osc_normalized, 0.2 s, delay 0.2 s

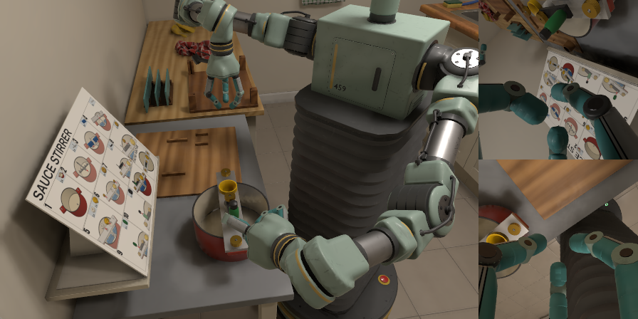R 295 -302 290, 0 0 -100, -95 31 0, 27, tips 0 -22 146, 18 11 146, -19 11 146. L 587 33 256, -28 -84 -47, 39 35 -85, 10, tips 0 0 147, 16 -10 108, -16 -10 108. Base. Camera 926 350 788, -57 -54 -62, -67 74 -3

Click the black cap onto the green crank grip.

done
